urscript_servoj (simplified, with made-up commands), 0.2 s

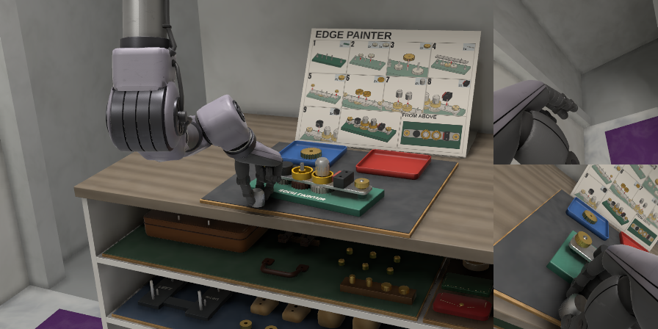R joints -27 -1 98 -27 -41 44, 304 -310 30, 0 0 -100, 87 -49 0, 19, tips 15 31 124, 22 65 125, 5 65 125, -12 42 56, -28 39 51. L joints 22 23 85 23 -70 -2, 592 425 230, 0 0 -100, -100 0 0, 96, tips 15 12 123, 26 -105 124, 5 -106 125, -16 -106 122, -40 -102 103. Torso joints 623. Base. Camera -985 -478 599, 92 13 -36, 11 -99 -7
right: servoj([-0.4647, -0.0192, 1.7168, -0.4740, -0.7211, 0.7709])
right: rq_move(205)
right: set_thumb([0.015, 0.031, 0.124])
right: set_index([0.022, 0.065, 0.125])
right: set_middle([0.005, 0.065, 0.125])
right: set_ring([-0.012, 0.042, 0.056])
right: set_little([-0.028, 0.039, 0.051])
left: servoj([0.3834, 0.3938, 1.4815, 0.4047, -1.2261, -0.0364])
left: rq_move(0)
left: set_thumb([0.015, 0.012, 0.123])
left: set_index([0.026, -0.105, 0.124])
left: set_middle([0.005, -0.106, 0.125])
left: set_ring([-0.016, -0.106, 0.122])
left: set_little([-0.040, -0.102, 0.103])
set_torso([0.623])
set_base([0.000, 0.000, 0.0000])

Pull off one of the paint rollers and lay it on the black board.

right: rq_move(203)
right: set_thumb([0.015, 0.031, 0.123])
right: set_index([0.022, 0.066, 0.125])
right: set_middle([0.005, 0.066, 0.125])
right: set_little([-0.027, 0.039, 0.052])
set_base([0.000, 0.000, -0.0001])
